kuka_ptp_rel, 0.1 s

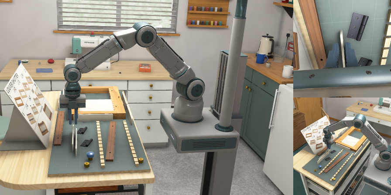R joints -16 40 -8 85 6 56 -83, 631 101 74, 0 -1 -100, -100 1 0, 13. Torso joints 548. Base. Camera 624 1550 708, -21 -92 -33, -98 20 6

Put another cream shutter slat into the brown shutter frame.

PTP_REL {A1 0.10, A2 0.53, A3 0.15, A4 0.36, A5 0.03, A6 -0.91, A7 -0.02}
